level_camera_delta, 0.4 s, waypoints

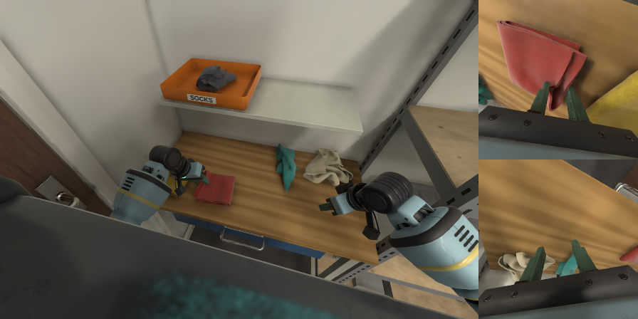R 289 541 308, -13 92 38, -94 1 -34, 48. L -145 606 447, 37 90 24, -93 33 18, 30. Base. Head 15 47. Camera 1443, 0 73 68, 100 0 0

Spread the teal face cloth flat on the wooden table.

R500500500 L476495505507499521500 B500500500
